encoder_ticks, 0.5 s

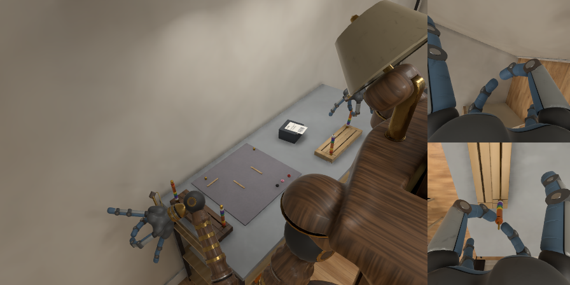R joints 95 81 -91 75 81 -87 26, 461 -865 982, 0 0 -100, 69 -72 0, 21, tips 0 -20 162, 118 0 176, 0 20 161, -118 0 176. L joints 68 22 -74 123 -43 -97 127, 646 508 1066, 43 83 -36, 79 -54 -28, 12, tips 0 16 163, 144 0 159, 0 -16 163, -143 0 160. Torso joints 392. Base. Camera -98 653 2023, 60 -49 -63, -69 -72 -10
3126,2965,1018,2896,2969,1059,2346,21,0,-20,162,118,0,176,0,20,161,-118,0,176,2824,2294,1201,3444,1559,941,3492,12,0,16,163,144,0,159,0,-16,163,-143,0,160,392,0,0,2048

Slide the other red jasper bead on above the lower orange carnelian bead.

3137,3005,1043,2942,3002,1019,2377,24,0,-21,162,144,0,159,0,21,162,-145,0,158,2824,2294,1201,3445,1559,941,3491,12,0,16,163,146,0,157,0,-15,162,-147,0,156,392,0,0,2048
